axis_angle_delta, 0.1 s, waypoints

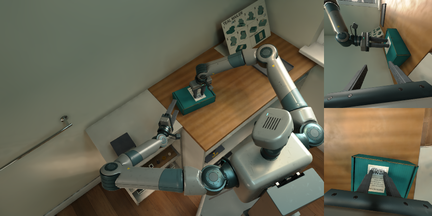R 666 -15 84, 11 0 -99, -3 100 0, 40. L 595 179 169, 71 -69 -13, -19 -1 -98, 80. Base. Camera -193 480 1455, 53 -15 -84, -39 -92 -9

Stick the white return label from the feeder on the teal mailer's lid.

right position: 0.0 -0.2 1.5; rotation: -0.47 0.66 -0.58 0.8; gripper: 4.0
left position: 0.2 0.0 -0.1; rotation: 0.64 -0.20 -0.74 0.2
base: 0.0 0.0 0.0
